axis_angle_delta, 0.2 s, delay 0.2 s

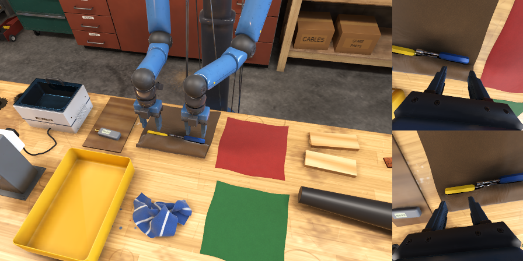R 520 -186 961, 8 -1 -100, 9 100 -1, 50. L 533 -8 961, 7 -1 -100, 10 100 -1, 50. Camera 1181 131 1799, -61 -13 -78, -16 99 -4

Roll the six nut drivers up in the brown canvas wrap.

right position: -6.8 -0.9 3.6; rotation: -0.09 -1.00 0.00 8.9
left position: -6.6 2.2 3.6; rotation: -0.07 -1.00 0.00 9.2
